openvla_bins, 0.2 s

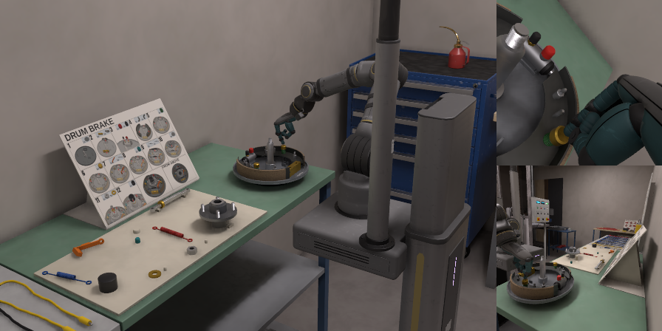R 122 -83 2100, 3 92 39, -85 -18 50, 0, tips 18 37 68, 15 40 104, 5 37 63. Base. Camera 1689, -3 -92 -38

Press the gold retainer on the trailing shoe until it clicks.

130 132 129 128 128 128 0 128 128 128 128 128 128 128 128 128 128 128 128
